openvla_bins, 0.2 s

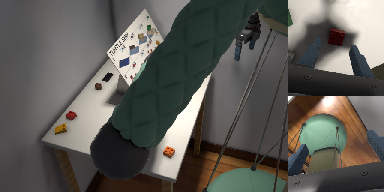R 439 -191 1269, 5 76 64, 70 -48 52, 110. L 53 50 1154, 5 76 65, 92 -28 26, 53. Base. Camera 1548, -5 -76 -65

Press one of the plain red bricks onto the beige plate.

128 128 128 128 128 128 255 128 131 131 128 128 128 123 128 128 128
